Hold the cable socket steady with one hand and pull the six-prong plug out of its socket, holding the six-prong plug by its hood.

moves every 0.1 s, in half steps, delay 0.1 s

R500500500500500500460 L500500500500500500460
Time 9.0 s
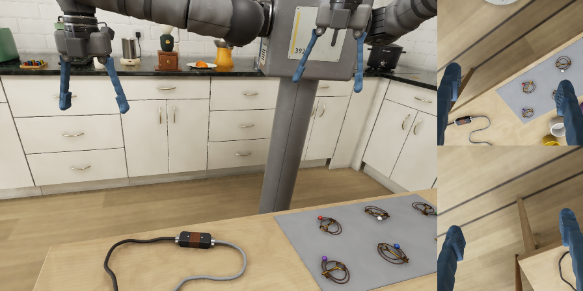C526 R430551395500600500600500499124e512499403 L567531401500600500587500451124e650457409

R506504494500496500460 L501508493501494502460
R517510484499488498460 L501520481503484505460
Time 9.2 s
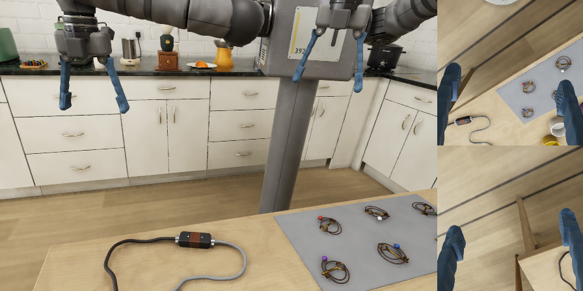C526 R430552395500600500600500499124e512499403 L567531401500600500587500451124e650457409

R531518472496478497460 L498536467506470511460
R539522463495470496460 L494546455508460514460
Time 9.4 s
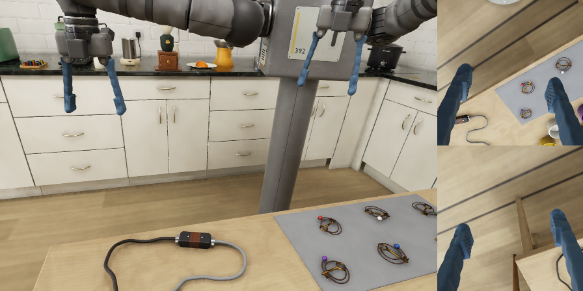C526 R431552394500600500600500501103e513499403 L567532400499600500589501454097e650459408

R545524458495466496465 L487554450509456516464
R548526454495466496500 L481554447509452518500
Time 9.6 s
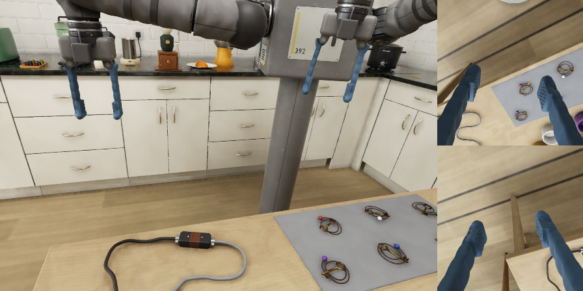C526 R434554392501600499600499508067e515500403 L567535397496600502593505463077e652462407

R550526450495464496500 L475554445509452518500
R551524452494464494500 L471552445508450519500
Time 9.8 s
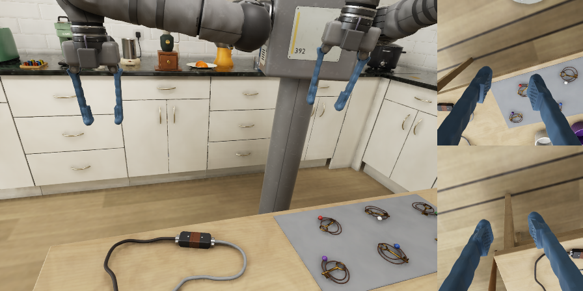C526 R437556388502600498598498518048e518501403 L565540393491599504596510475048e653467405

R551524452494464494500 L466550445508452519500
R550522453494464494500 L463550447508450519500
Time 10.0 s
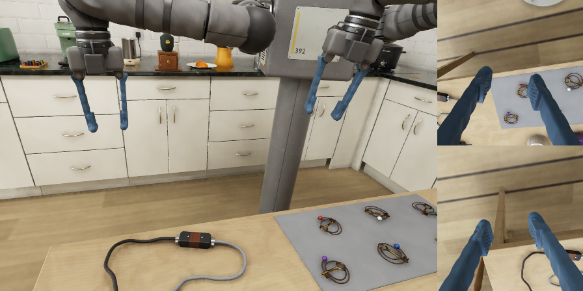C526 R443558383505600497595497530048e520502403 L562545387484599505598516492048e654473404

R550522453495464496500 L458548448508450519500
R550522450495464496500 L455548449508450519500
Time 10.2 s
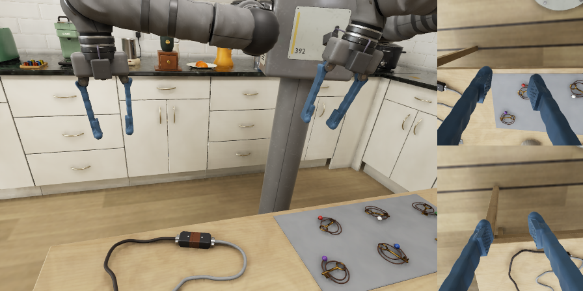C526 R446560380506600496592496539048e522503403 L559549383479598505598521506048e654478403

R549522451495464496500 L453544450508452519500
R550522450494464494500 L450544450509452518500
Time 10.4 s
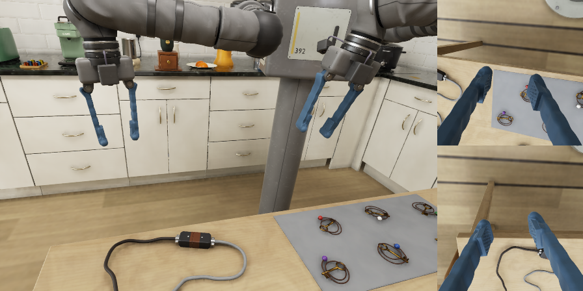C526 R449561377507600496589495546048e524504403 L557552380475597504596524516048e653482402

R551522452493464495500 L448542450509450518500
R550524453493464495500 L447542451508450519500
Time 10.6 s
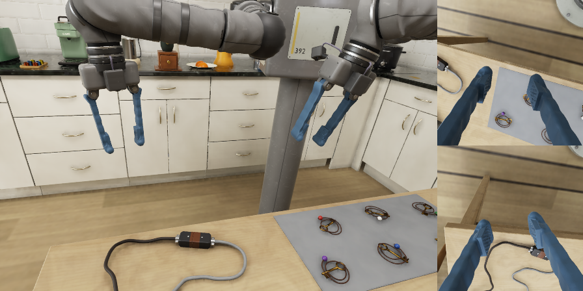C526 R454563372510599495582495557048e526505403 L552556375468595503590529532048e651487401

R551524452493464495500 L445540452507450517500
R551524452494464494500 L443540453508450519500
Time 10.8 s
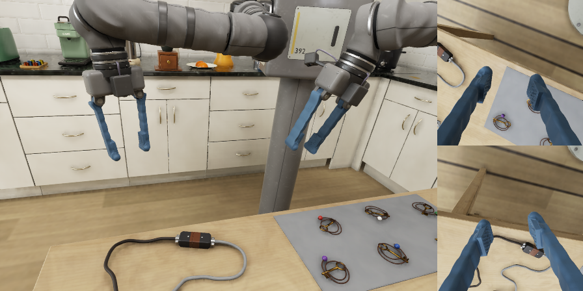C526 R457565369511599494578495563048e528506403 L549558372465594501585531542048e649491401

R551524452494464494500 L442538456508452519500
R550524453495464496500 L442538456508452519500
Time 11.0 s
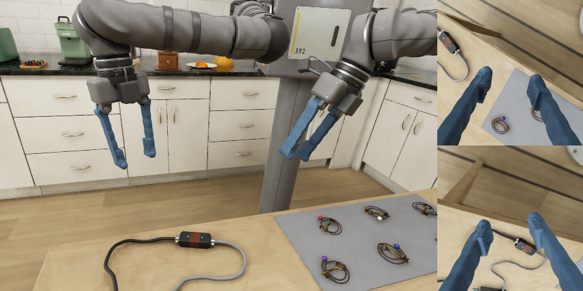C526 R462567364514599494569495572048e529507403 L543562368460592498575534557048e647495401

R550524453495464496500 L441538457508450519500
R550524453495464496500 L439538458508450519500
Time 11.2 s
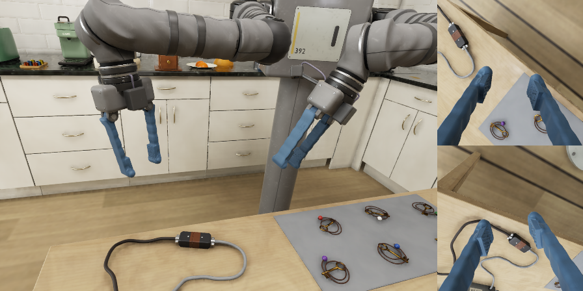C526 R466569361516599494561495579048e530508403 L539565364456590494565536567048e644500401

R550526453494464494500 L437536459508450519500
R551528455493464495500 L437536459508450519500
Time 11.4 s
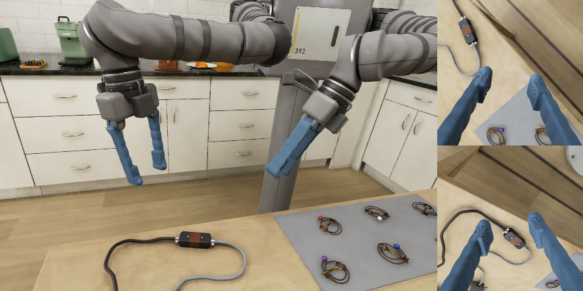C526 R469570358517598495555495583048e530509403 L535568362454588491556537574048e641503401

R549530456493464495500 L436536462507450517500
R549530456493464495500 L436536462507450517500
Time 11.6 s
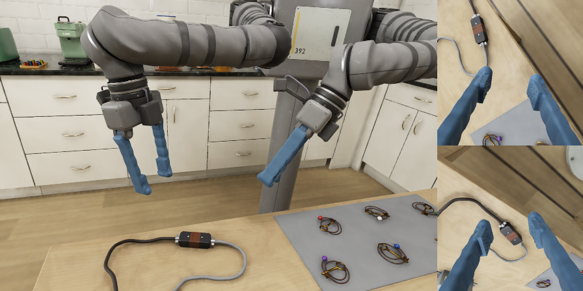C526 R474573353519598495544496590048e530510404 L529571358450586486541537584048e638507402

R547532457494464494500 L435536464508450519500
R546536459494464494500 L434536465508452519500
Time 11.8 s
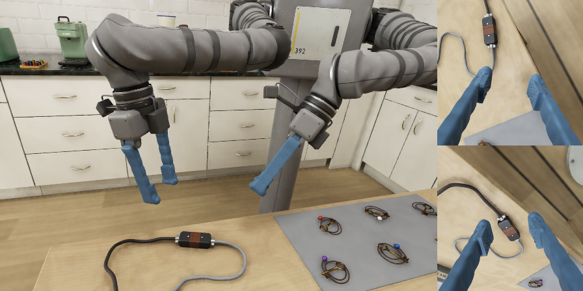C526 R477575351520598496537496593048e530511404 L525573355449584482531537588048e633510403

R544542463495464496500 L435538467508452519500
R543546466494464497500 L434538470507450517500
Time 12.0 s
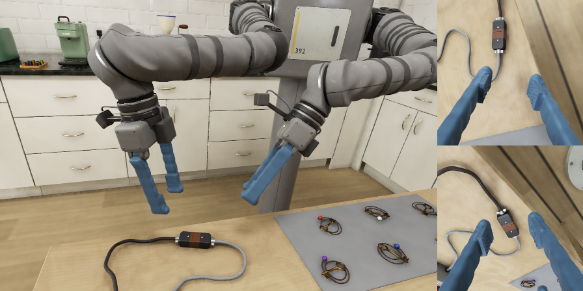C526 R482579346523597497525497597048e529512404 L519577352448582477513535593048e628514404

R535546472494468497500 L439536476506454515500
R525544482495474496500 L449530482505462513500
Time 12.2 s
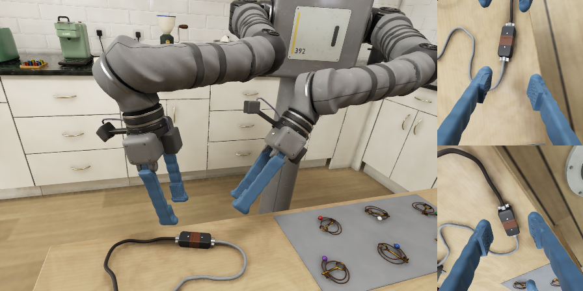C526 R485582344524597498516498599048e528514404 L514580349448580472499533594048e623517406

R515532490495482496500 L465520489503474510500
hold
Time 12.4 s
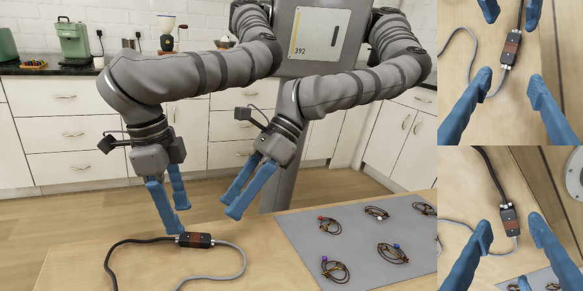C526 R487586342525597499508499600048e527516405 L510583348448579468488531594048e617519408

hold
R502502499500498500500 L497502499
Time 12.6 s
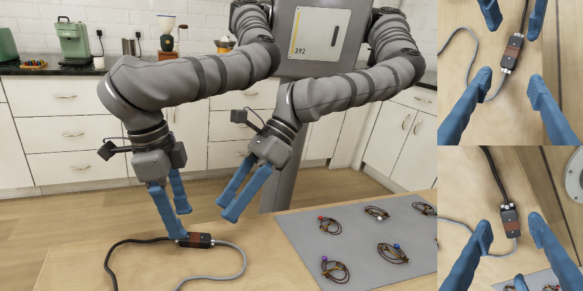C526 R488587342526597499506500600048e526517405 L508584348448578466484531594048e615520409

hold
hold
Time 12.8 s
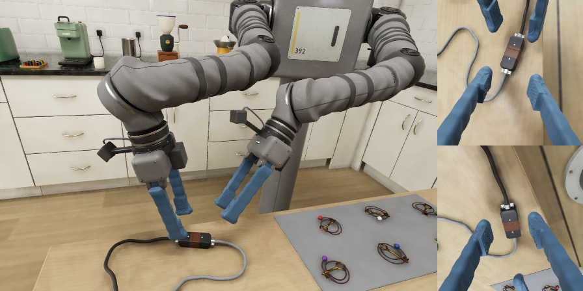C526 R488587342526597499506500600048e526518405 L508584347448578466484531594048e614520410

R500504500500500500496
R502520499
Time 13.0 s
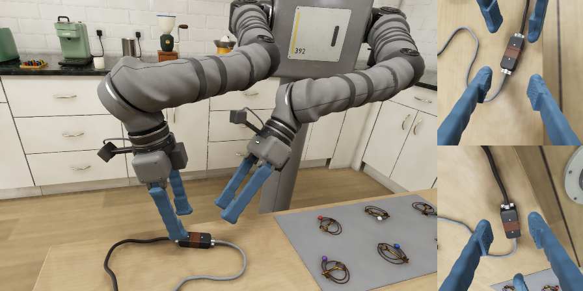C526 R488587342526597499505500600048e526518405 L508584347448578465484531594048e614520410

R504540500
R507550501
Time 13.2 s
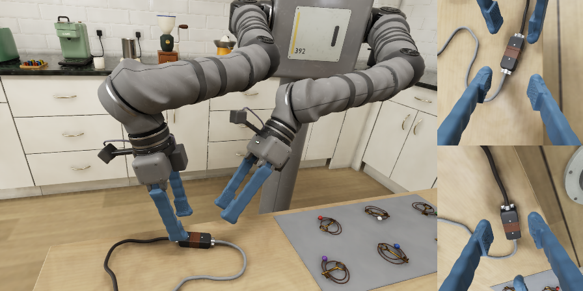C526 R488589342526597499505500600044e526518405 L508584347448578465484531594048e614520410

R509550500
R506540499
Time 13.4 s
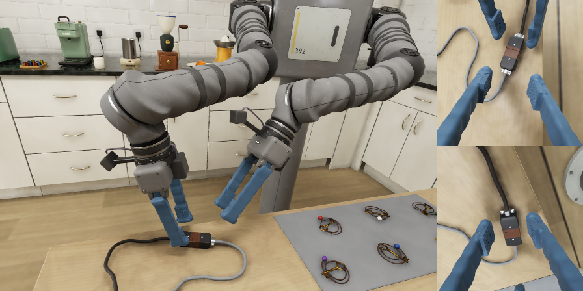C526 R488593342526597499505500600044e525520406 L508584347448578465484531594048e614520410

R504528498
R502518499
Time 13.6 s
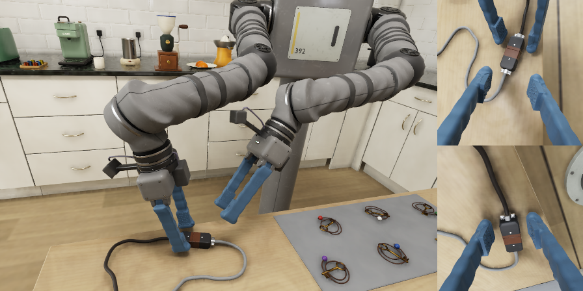C526 R489596342526597499505500600044e525522406 L508584347448578465484531594048e614520410

hold
hold
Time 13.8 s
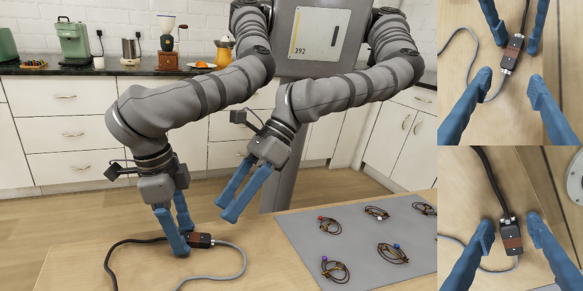C526 R489597342526597499505500600044e524523407 L508584347448578465484531594048e614520410

R500500500498500501460
R500500500500500500460
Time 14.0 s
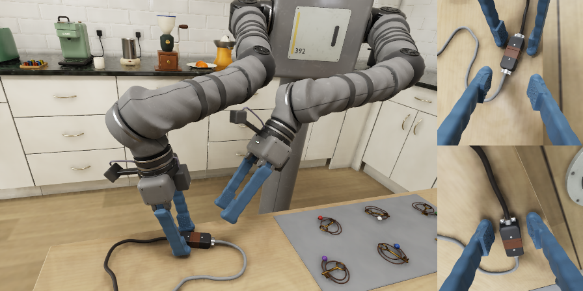C526 R489598342526597499505500600044e524523407 L508584347448578465484531594048e614520410

R500500500500500500460
hold
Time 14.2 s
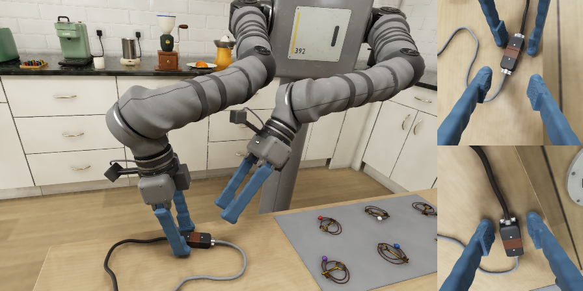C526 R489598342526597499505500600039e525524407 L508584347448578465484531594048e614520410

R500500500500500500472
hold
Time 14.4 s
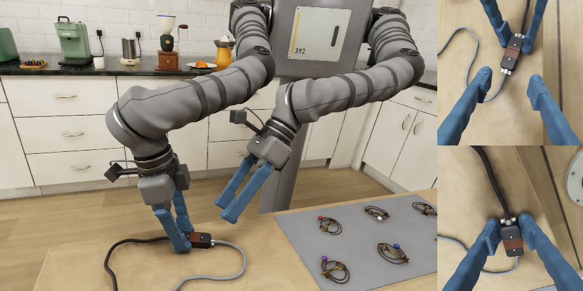C526 R489598342526597499505500600024e524524407 L508584347448578465484531594048e614520410

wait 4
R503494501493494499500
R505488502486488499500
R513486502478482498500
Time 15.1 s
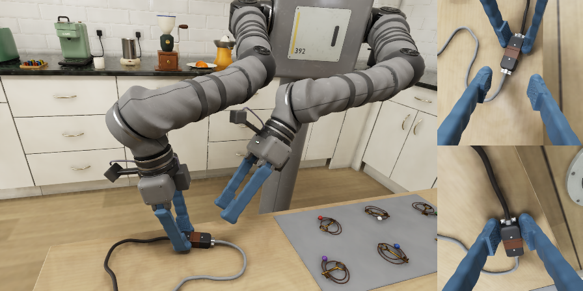C526 R489598342526597498505501600024e525524407 L508584347448578465484531594048e614520410

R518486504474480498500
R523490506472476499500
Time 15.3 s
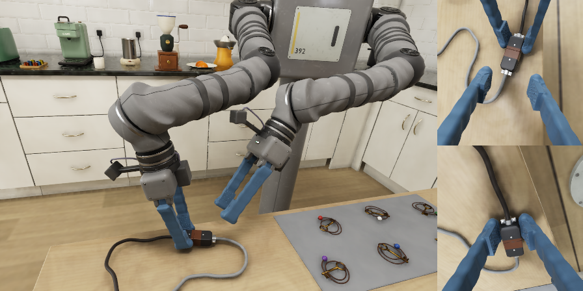C526 R490596342527596494500506600024e528524407 L508584347448578465484531594048e614520410

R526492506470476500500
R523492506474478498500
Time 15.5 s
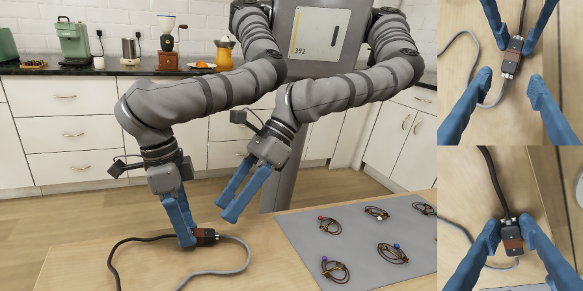C526 R492595342528595488495514599026e533525408 L508584347448578465484531594048e614520410

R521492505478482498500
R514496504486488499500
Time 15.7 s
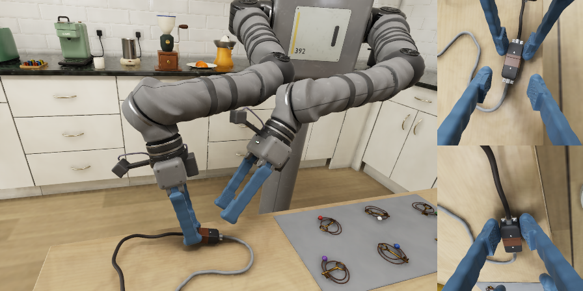C526 R493595343528595484490520597027e538527409 L508584347448578465484531594048e614520410

hold
hold
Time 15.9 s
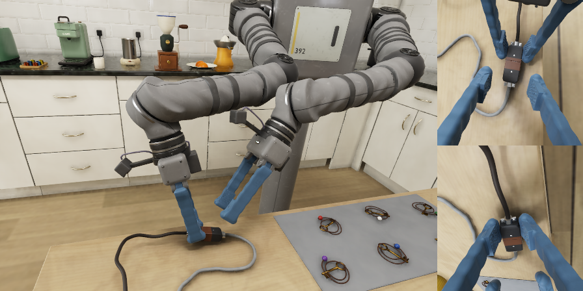C526 R495594343530593479484526595025e540528409 L508584347448578465484531594048e614520410

hold
hold
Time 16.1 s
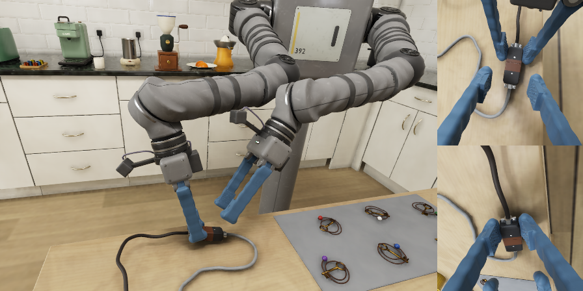C526 R495594343530593478483528595025e541528410 L508584347448578465484531594048e614520410

L495514496500500504496
L493528490503502510500
L487544489504504516500
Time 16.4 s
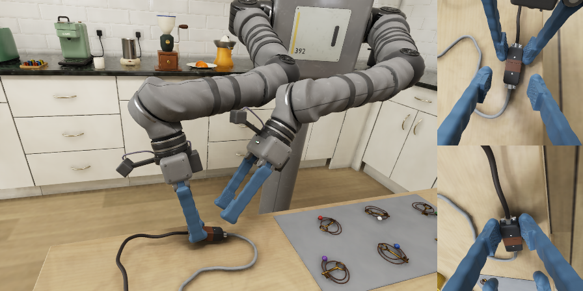C526 R495594343530593478483528595025e541528410 L508584347448578465484531594048e614520410

L486550487505506518500
L486546487502506517500
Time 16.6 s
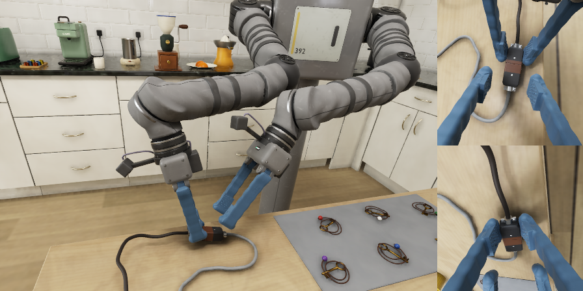C526 R495594343530593478483528595025e541528410 L507587346445576467484529594048e613523411

L487540489501504515500
L489530492501504511500
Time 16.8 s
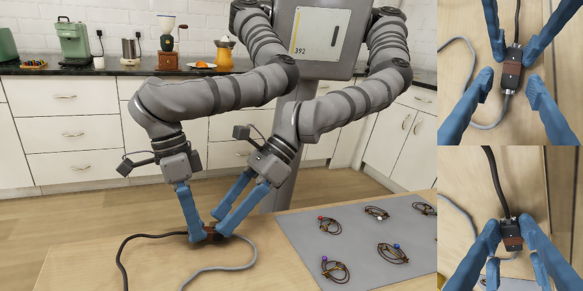C526 R495594343530593478483528595025e541528410 L506591345440574469484527595044e612527413

L493520495
L496512497
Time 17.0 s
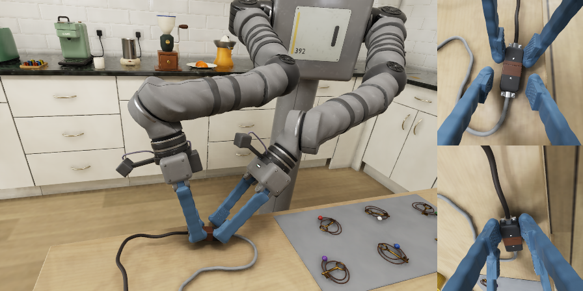C526 R495594343530593478483528595025e541528410 L505594345437572470484526595044e610529415

L497504499499500503500
L497504499498500501460
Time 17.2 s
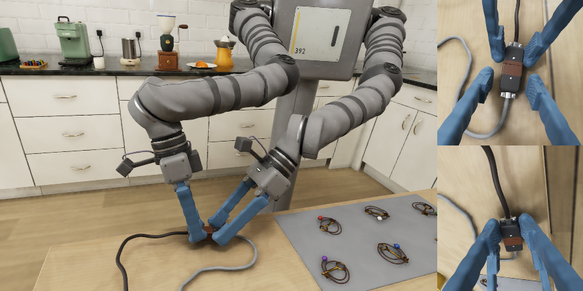C526 R495594343530593478483528595025e541528410 L504595345436571471485525596044e609529416

L499504498498500501460
L499504498500500500460
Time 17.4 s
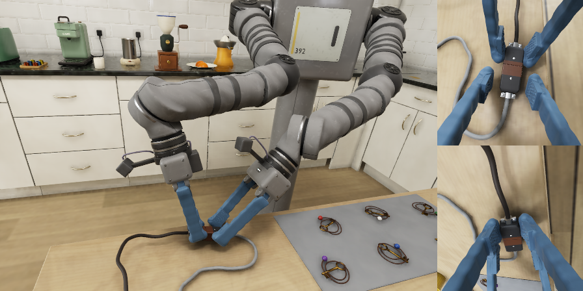C526 R495594343530593478483528595025e541528410 L504595344436571471485525595044e609530416

hold
L498502501500500500472
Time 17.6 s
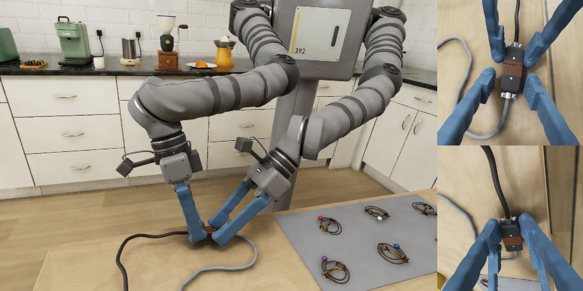C526 R495594343530593478483528595025e541528410 L504595344436571471485526595028e608530416

hold
hold
hold
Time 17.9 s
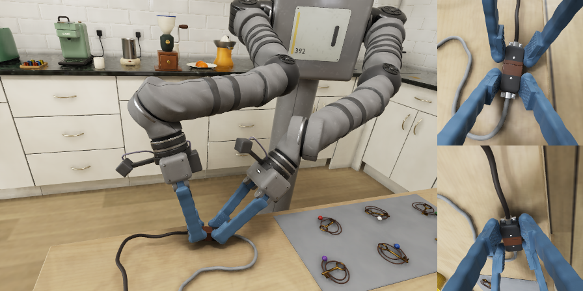C526 R495594343530593478484528595025e541528410 L504595344436571471485526595024e608530416

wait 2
R497498499
R490496498
R483496498
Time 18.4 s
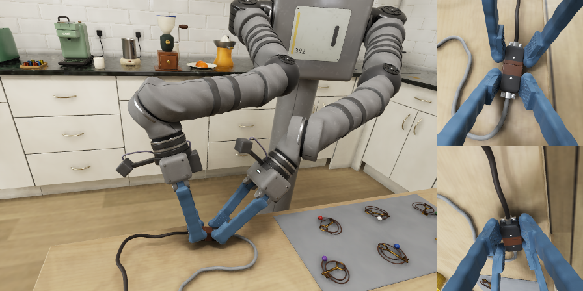C526 R495594343530593478483528595025e541528410 L504595344436571471485526595024e608530416

R478494496
R472494495
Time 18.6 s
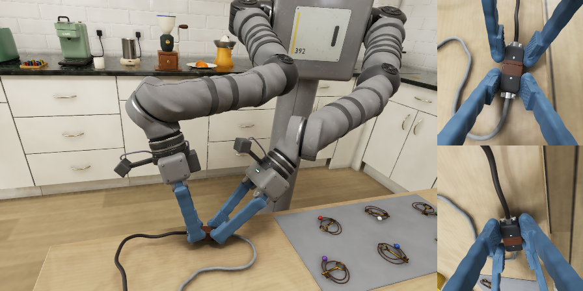C526 R495594343531593478483528595025e540528409 L504595344436571470485526595024e608530416

R468494495
R460492494
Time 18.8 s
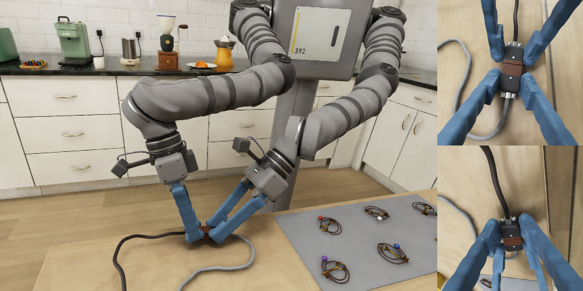C526 R494594343532593479482527595025e538527409 L503595344435570470485526595024e607530416

R454492495
R453490493
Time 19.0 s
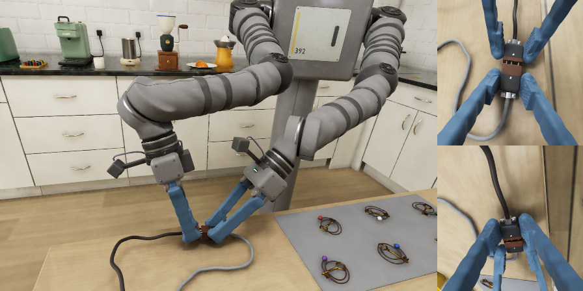C526 R491594343531593479483527595025e536527409 L503595345435570470485526595024e607530417

R470496495
R483498498
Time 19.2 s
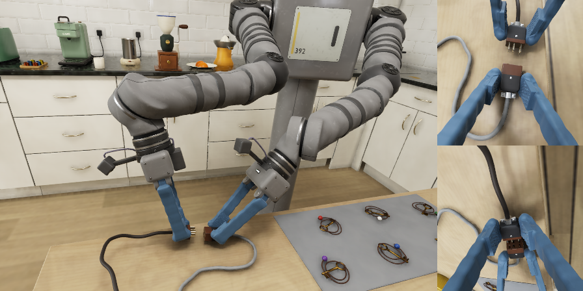C526 R487593342530593478483528595025e533527408 L504595344436571471485526595024e608530416

hold
hold
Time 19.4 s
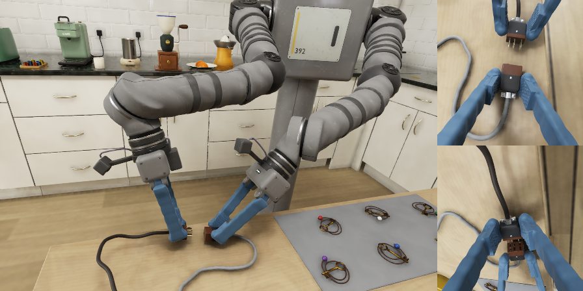C526 R486593342530593478483528595025e531527408 L504595344436571471485526595024e608530416

hold
hold
R501506497510498497500 L501500502502498495500
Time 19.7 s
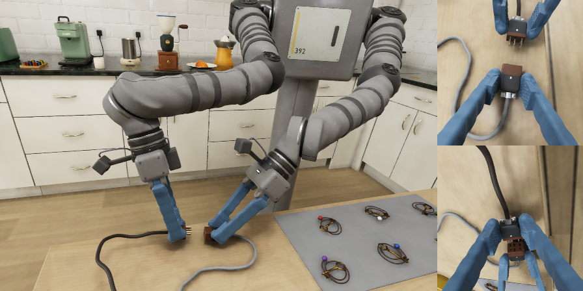C526 R486593342530593478483528595025e531527408 L504595344436571471485526595024e608530416

R500512496521498493500 L501500502503496489500
R501518493533496489500 L499500503506494486500
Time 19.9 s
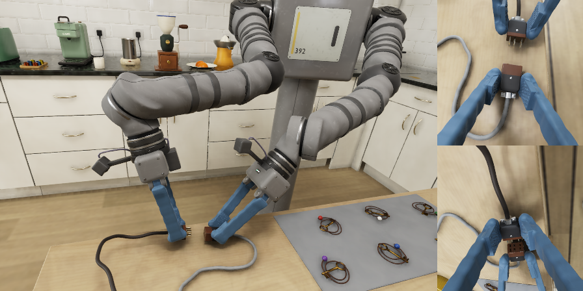C526 R486593342531593481483525595025e530526408 L504595345437572471485526595024e608530416

R499520494537496489500 L500500500505492484500
R499518494535496488500 L501500502504494486500
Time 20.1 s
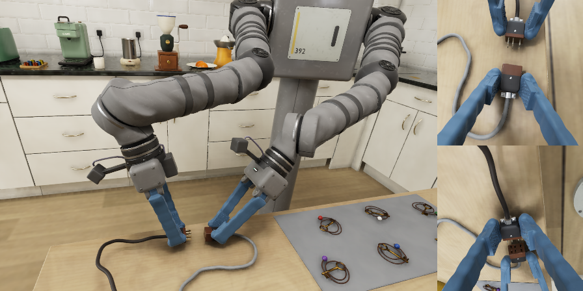C526 R486594341533593487483519597025e524525407 L504595345439574471484525596024e606528416

R501512497527498490500
R503506501517498493500 L500500500
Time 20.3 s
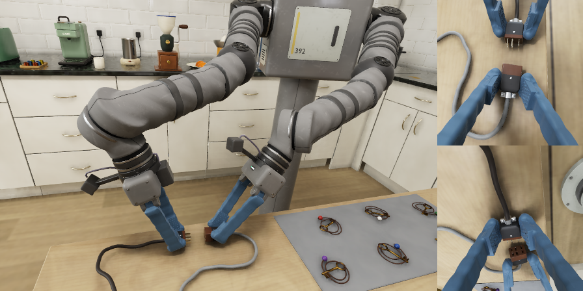C526 R486596340537593500482507598025e512522407 L504595345444577471483524596024e603526417

R504504503
hold
